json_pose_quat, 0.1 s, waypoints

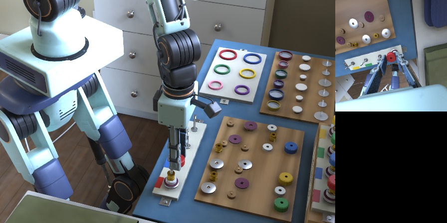R 456 -46 99, 1 1 -100, 36 -93 0, 31. Base. Camera 949 -699 873, -49 61 -62, 78 63 0
{"arm": {"position": [0.456, -0.046, 0.099], "rotation": [0.003, -0.983, -0.184, -0.004], "gripper": 0.031}, "base": [0.000, 0.000, 0.000]}

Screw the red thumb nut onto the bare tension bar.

{"arm": {"position": [0.448, -0.060, 0.096], "rotation": [0.001, -0.984, -0.181, 0.000], "gripper": 0.019}}
